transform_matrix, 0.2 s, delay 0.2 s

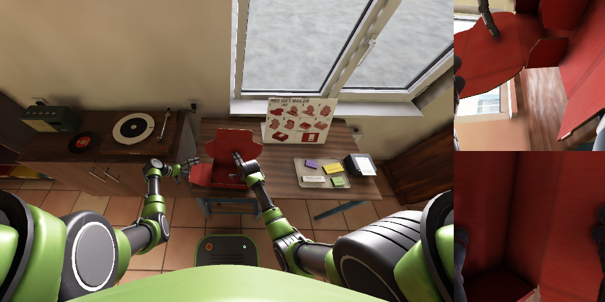R 542 -61 74, 72 25 -65, 61 21 76, 126, tips 0 -73 147, 12 73 146, -12 72 147. L 525 173 88, 29 -93 -20, -6 19 -98, 126, tips 0 75 145, 12 -74 147, -12 -73 146. Base. Head 0 58. Camera 98 1 946, 53 0 -85, 0 -100 0
right matrix: -0.320 0.613 0.722 0.542 0.947 0.206 0.245 -0.061 0.001 0.763 -0.647 0.074; gripper: 0.126; thumb: 0.000 -0.073 0.147; index: 0.012 0.073 0.146; middle: -0.012 0.072 0.147
left matrix: -0.955 -0.064 0.291 0.525 -0.298 0.194 -0.935 0.173 0.003 -0.979 -0.204 0.088; gripper: 0.126; thumb: 0.000 0.075 0.145; index: 0.012 -0.074 0.147; middle: -0.012 -0.073 0.146
base: 0.000 0.000 0.000
head: 0.000 1.011

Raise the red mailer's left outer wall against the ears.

right matrix: -0.325 0.613 0.720 0.541 0.946 0.209 0.248 -0.061 0.001 0.762 -0.648 0.064; thumb: 0.000 -0.088 0.139; index: 0.012 0.074 0.146; middle: -0.012 0.068 0.149
left matrix: -0.915 -0.023 0.402 0.518 -0.403 0.038 -0.914 0.133 0.006 -0.999 -0.044 0.117; index: 0.012 -0.074 0.146; middle: -0.012 -0.074 0.146
